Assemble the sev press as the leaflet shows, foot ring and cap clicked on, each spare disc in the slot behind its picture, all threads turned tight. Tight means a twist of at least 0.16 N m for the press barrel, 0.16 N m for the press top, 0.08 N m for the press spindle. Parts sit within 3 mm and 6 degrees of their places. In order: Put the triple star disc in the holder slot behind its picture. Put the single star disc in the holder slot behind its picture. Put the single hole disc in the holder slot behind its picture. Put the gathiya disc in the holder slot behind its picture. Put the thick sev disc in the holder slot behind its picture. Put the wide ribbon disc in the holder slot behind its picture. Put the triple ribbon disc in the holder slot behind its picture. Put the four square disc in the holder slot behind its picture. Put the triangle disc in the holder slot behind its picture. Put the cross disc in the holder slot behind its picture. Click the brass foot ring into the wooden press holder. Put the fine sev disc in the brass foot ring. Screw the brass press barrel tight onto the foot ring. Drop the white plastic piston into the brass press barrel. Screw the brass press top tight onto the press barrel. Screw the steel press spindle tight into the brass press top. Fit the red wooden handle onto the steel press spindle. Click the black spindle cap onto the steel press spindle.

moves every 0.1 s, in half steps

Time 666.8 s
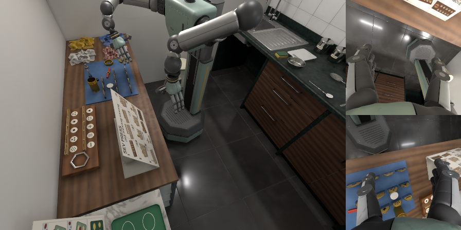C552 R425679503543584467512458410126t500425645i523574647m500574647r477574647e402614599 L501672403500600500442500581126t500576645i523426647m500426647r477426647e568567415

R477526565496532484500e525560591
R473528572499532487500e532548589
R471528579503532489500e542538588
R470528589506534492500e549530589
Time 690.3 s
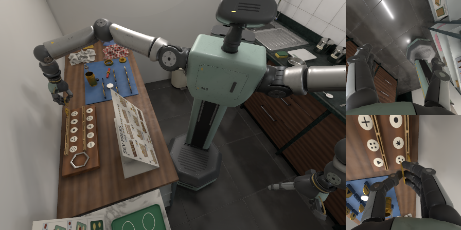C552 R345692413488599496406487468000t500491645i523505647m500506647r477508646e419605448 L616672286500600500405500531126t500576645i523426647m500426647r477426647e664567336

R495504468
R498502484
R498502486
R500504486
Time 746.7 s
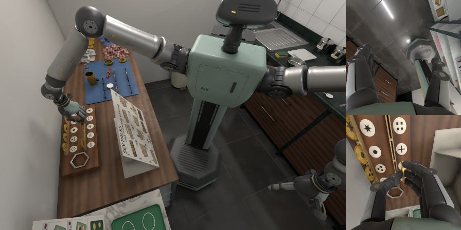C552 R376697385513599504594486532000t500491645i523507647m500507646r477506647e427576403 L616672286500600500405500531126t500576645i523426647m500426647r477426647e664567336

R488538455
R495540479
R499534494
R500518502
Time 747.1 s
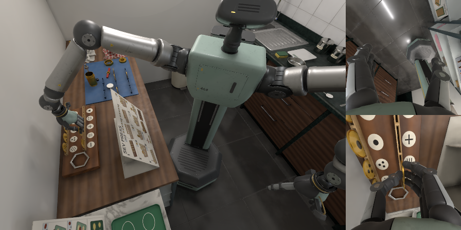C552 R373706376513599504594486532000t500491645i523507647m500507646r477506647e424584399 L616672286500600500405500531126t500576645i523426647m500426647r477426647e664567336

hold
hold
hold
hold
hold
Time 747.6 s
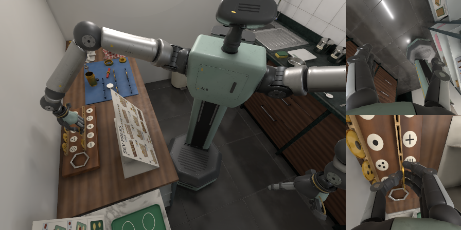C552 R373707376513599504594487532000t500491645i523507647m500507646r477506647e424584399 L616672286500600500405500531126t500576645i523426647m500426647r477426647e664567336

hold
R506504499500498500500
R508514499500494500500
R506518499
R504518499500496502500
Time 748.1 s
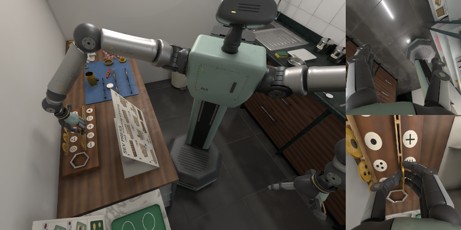C552 R374710376513599504593487534000t500491645i523507647m500507646r477506647e423586398 L616672286500600500405500531126t500576645i523426647m500426647r477426647e664567336

R504518501
R504518501
R502516502
R502516502
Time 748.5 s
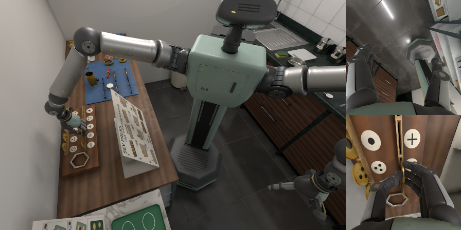C552 R374715376512599505593487535000t500491645i523507647m500507646r477506647e422589397 L616672286500600500405500531126t500576645i523426647m500426647r477426647e664567336

hold
R502506502
Rt500509496i500493497m500497499
hold
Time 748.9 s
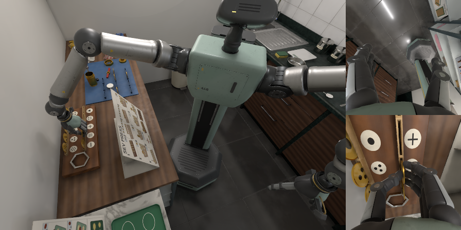C552 R374715376512599505593487535000t500492644i523508647m500507646r477506647e422590397 L617672286500600500405500531126t500576645i523426647m500426647r477426647e664567336

hold
R501500504
R499496506
hold
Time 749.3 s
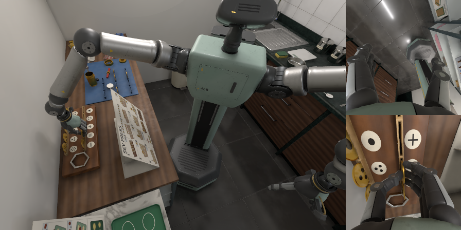C552 R374715376512599505593487535000t500491644i523508647m500507646r477506647e422589397 L616672286500600500405500531126t500576645i523426647m500426647r477426647e664567336

R501500504
hold
Rr500492496
hold
hold
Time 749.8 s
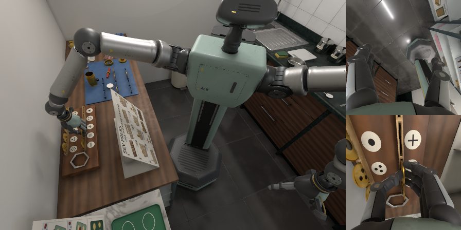C552 R374715376512599505593487535000t500491644i523508647m500507646r477506646e422589397 L617672286500600500405500531126t500576645i523426647m500426647r477426647e664567336

Rt500504498i500496498m500498499r500496498
R502500502500498500500t500499500i500499500m500499500r500500501
R502498502500496500500i500501500m500501500r500501500
R502498502500496500500
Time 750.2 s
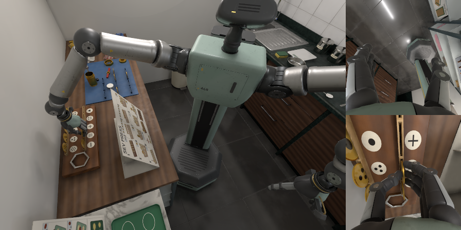C552 R374715377512599505592487537001t500490645i523509647m500508647r477507647e422589397 L617672286500600500405500531126t500576645i523426647m500426647r477426647e664567336

R500498502500496500500t500499500i500501500m500502500r500501500
R500494502500496500500i500501500m500502500r500501500
R502476502t500495500i500505500m500505500r500505500
R505454505t500491500i500508499m500508500r500510500
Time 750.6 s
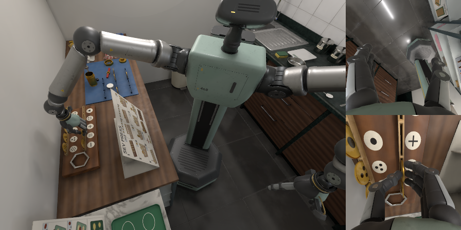C552 R374712377512599505591487539007t500487645i523512647m500511646r477510647e423588397 L616672286500600500405500531126t500576645i523426647m500426647r477426647e664567336

R510442529t500490500i500510499m500510500r500512500
R516442554i500507500m500507500e518446526
R521462578e515452534
R526482595500502500500e510464541
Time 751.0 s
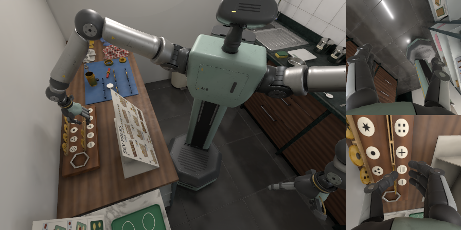C552 R377702390512599505591487539023t500479645i523520647m500519646r477520647e426576403 L617672286500600500405500531126t500576645i523426647m500426647r477426647e664567336

R527496603
R527498603
R527498601
R529498601500502498500
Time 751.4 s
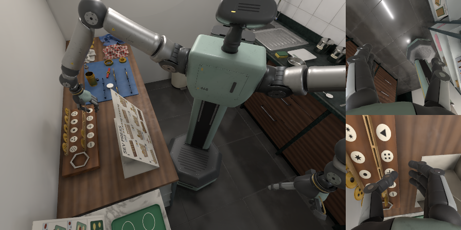C552 R382702409512599504592487538024t500479645i523520647m500520646r477520647e428571414 L616672286500600500405500531126t500576645i523426647m500426647r477426647e664567336

R529500601e507488531
R527500601
R526498599
R529498601500502500500
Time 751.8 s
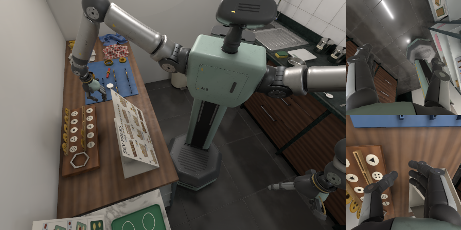C552 R389702434513599504592487537024t500478645i523520647m500520646r477520647e430568422 L616672286500600500405500531126t500576645i523426647m500426647r477426647e664567336

R527498603
R527500603502502500500
R529500601
R529498601500502500500e497508525
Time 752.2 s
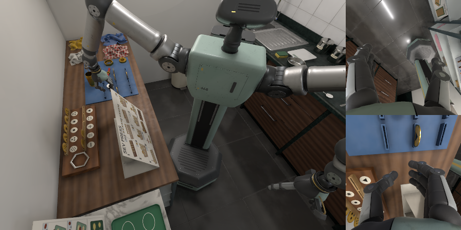C552 R395702457513599504593487536024t500478645i523520647m500520646r477520647e430568429 L616672286500600500405500531126t500576645i523426647m500426647r477426647e664567336

R527498601
R527500601
R527500603500502502500
R527500603
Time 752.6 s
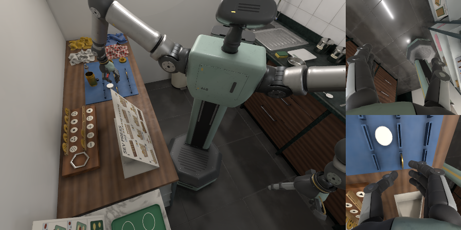C552 R401702479512599504593487534024t500478645i523520647m500520646r477520647e429571437 L616672286500600500405500531126t500576645i523426647m500426647r477426647e664567336

R527498601500502500500
R529498601
R529500603
R527500601
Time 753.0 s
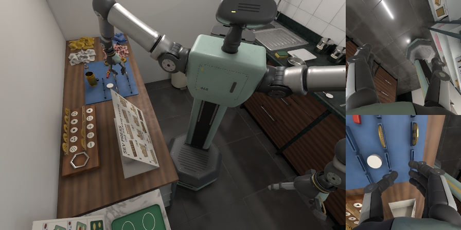C552 R407702501513599504593487534024t500478645i523520647m500520646r477520647e428577447 L616672286500600500405500531126t500576645i523426647m500426647r477426647e664567336

R526502595500502500500
R525506587
R520518570
R516528552502502502500
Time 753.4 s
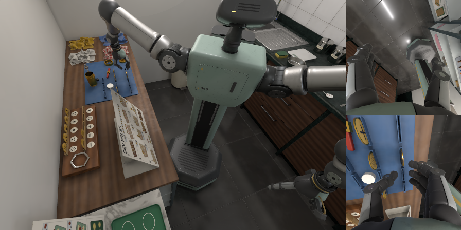C552 R411705517513599503593486533024t500478645i523520647m500520646r477520647e429586457 L616672287500600500405500531126t500576645i523426647m500426647r477426647e664567336

R508532529
R503530510
R502518502
R502504502500500500500
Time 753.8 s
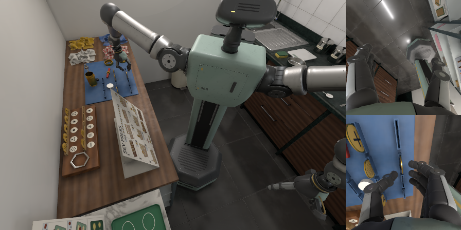C552 R412711521513599504594487532024t500478645i523520647m500520646r477520647e428591461 L616672286500600500405500531126t500576645i523426647m500426647r477426647e664567336

hold
hold
hold
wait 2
R502514500t500503500i500496500m500497500r500496500
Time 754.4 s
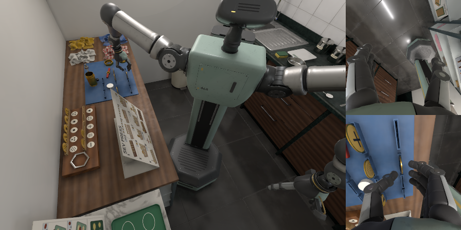C552 R412711521513599504594487532023t500478645i523520647m500520646r477520647e428591461 L616672286500600500405500531126t500576645i523426647m500426647r477426647e664567336

R502530500t500505500i500495500m500495500r500494500e502514514
R500538500i500495500e514506530
R500534502t500505500i500494500m500495500r500494500e524498537
R502528502t500505500i500494500m500495500r500494500e523500535
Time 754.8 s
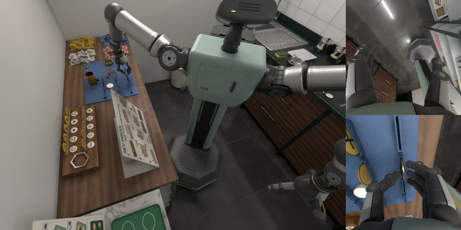C552 R411718521513599504594487532014t500483645i523514647m500515646r477514647e431593467 L616672286500600500405500531126t500576645i523426647m500426647r477426647e664567335

R502518502i500494500m500495500r500494500e518502528
R502508500t500505500i500494500m500495500r500494500e510500515
R502502500t500505500i500494500m500495500r500494500
Rm500495500r500495499
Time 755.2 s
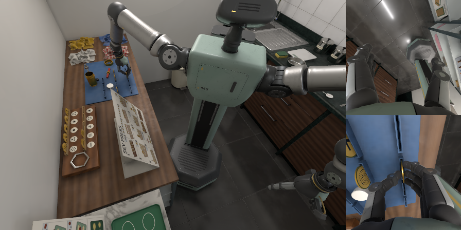C552 R412721521513599504594487532003t500488645i523507647m500509647r477508647e433593470 L616672287500600500405500531126t500576645i523426647m500426647r477426647e664567335

Rt500505500m500495500
Rt500503499i500497499m500499500
R502496502t500507496i500496497m500498498r500496498
R502480500t500510494i500494496m500496497r500494497
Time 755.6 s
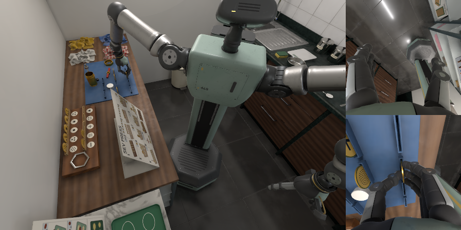C552 R412721521513599504594486532000t500490645i523506647m500507646r477506647e433593470 L616672286500600500405500531126t500576645i523426647m500426647r477426647e664567335

R502460500t500509495i500494497
R499438494t500510496r500493498
R493426481i500494498r500494498
R481436454
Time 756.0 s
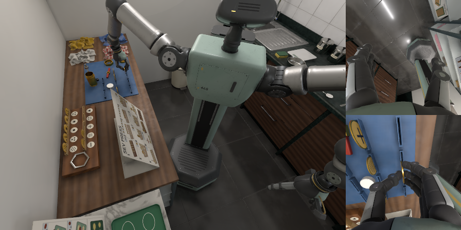C552 R411709519513599504594487532000t500490644i523506646m500506646r477506647e435583467 L616672287500600500405500531126t500576645i523426647m500426647r477426647e664567335

R471454427
R465474412
R463492408
R460498405
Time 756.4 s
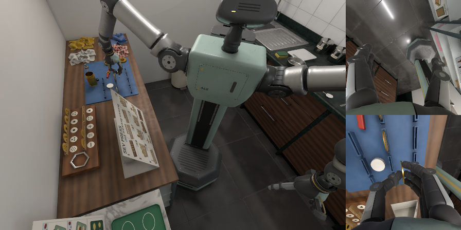C552 R402703498513599504594487532000t500490644i523506647m500506646r477506647e434575457 L616672286500600500405500531126t500576645i523426647m500426647r477426647e664567335

R462498406
R462498406
R462498406
R462498406
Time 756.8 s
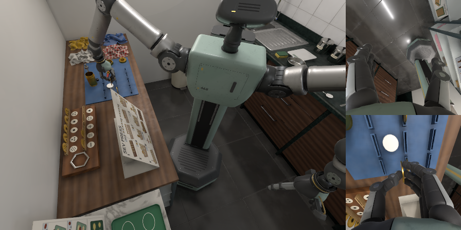C552 R393703476513599504594487532000t500490644i523506647m500506646r477506647e432572449 L616672286500600500405500531126t500576645i523426647m500426647r477426647e664567336

R460498407
R463498408
R462500406
R462498406
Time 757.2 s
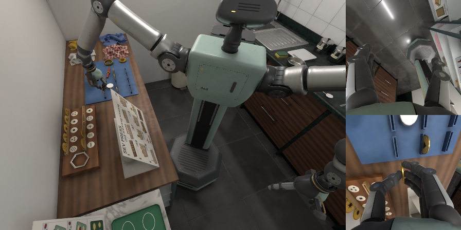C552 R384703456513599504594487532000t500490644i523506647m500506646r477506647e430573443 L616672286500600500405500531126t500576645i523426647m500426647r477426647e664567336

R462498404
R462498406
R462498406
R462498406
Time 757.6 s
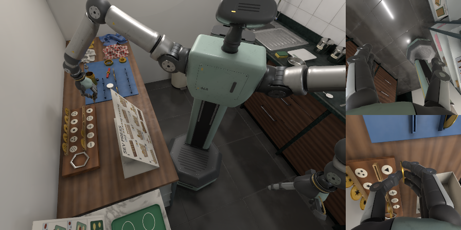C552 R375703434513599504594487532000t500490644i523506647m500506646r477506647e426576436 L616672286500600500405500531126t500576645i523426647m500426647r477426647e664567336

R463498408
R465498412
R468498418
R474502429
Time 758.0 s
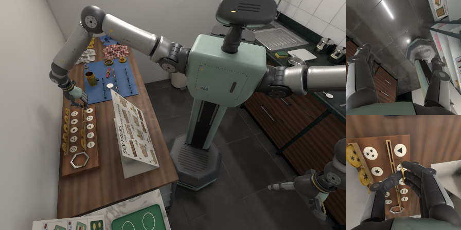C552 R367703417513599504594487532000t500490644i523506647m500506646r477506647e422582427 L616672286500600500405500531126t500576645i523426647m500426647r477426647e664567336

R478506445
R484514462
R493518481
R499512492498502500500
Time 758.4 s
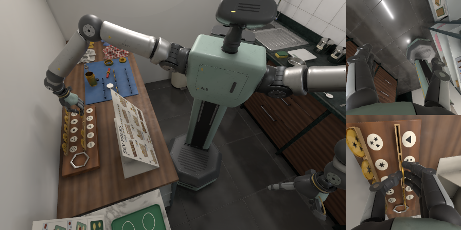C552 R363707408513599504594486532000t500490644i523506647m500506646r477506647e419588421 L616672286500600500405500531126t500576645i523426647m500426647r477426647e664567336

hold
R502496502
hold
hold
hold
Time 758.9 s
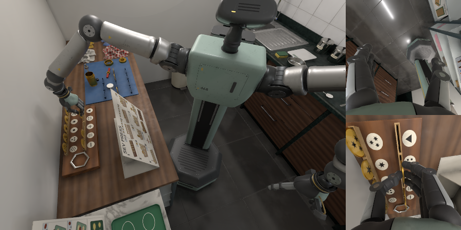C552 R363707408513599503594487531000t500490644i523506647m500506646r477506647e419588421 L616672286500600500405500531126t500576645i523426647m500426647r477426647e664567336

Ri500493497m500497499r500493497
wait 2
R505506503502498500500
R505516503502496498500
R505522503
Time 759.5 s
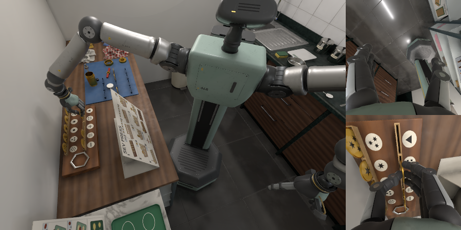C552 R364709408514599505593486533000t500490644i523506647m500507646r477506647e418590420 L616672286500600500405500531126t500576645i523426647m500426647r477426647e664567336

R504522501
R502522502
R502520502
R502510502
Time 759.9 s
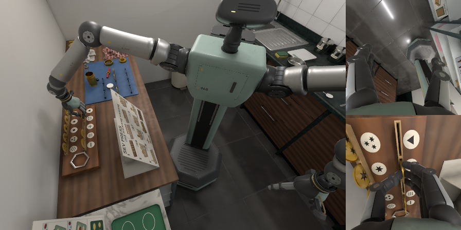C552 R364714408514599504593485533000t500490644i523506647m500507646r477506647e417594420 L616672286500600500405500531126t500576645i523426647m500426647r477426647e664567336

hold
hold
hold
R500498502
hold
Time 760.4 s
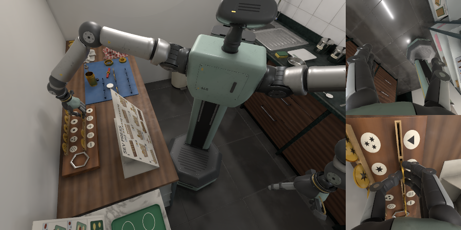C552 R363714408514599504593486533000t500491644i523506647m500507646r477506647e417594420 L617672286500600500405500531126t500576645i523426647m500426647r477426647e664567336

hold
hold
R502498502
hold
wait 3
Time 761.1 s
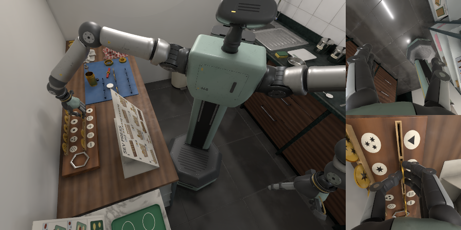C552 R363714408514599504593485533000t500491644i523506647m500507646r477506647e417594420 L616672286500600500405500531126t500576645i523426647m500426647r477426647e664567336

R504500501500498500500t500505498i500496499m500499500r500496499
R504502501500496500500t500501500i500499500m500499500r500499500
R504504501500496500500t500499500i500501500m500501500r500501500
R504502501500496500500t500499500
